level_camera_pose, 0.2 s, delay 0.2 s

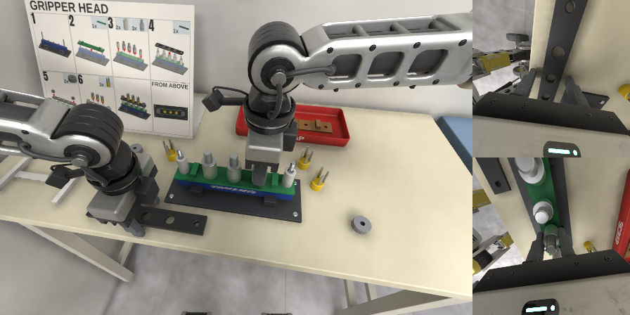R 44 318 241, 0 100 1, 16 -1 99, 27. L -176 388 189, 0 100 0, 17 0 99, 58. Base. Head 1 49. Camera 1250, 0 76 65, 100 0 0
R511579310500600501516499599027 L456597297500600500517500599058 B500500500 E500500

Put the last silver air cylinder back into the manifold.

R511580310500600500516500599042 L456597297500600500516500599018
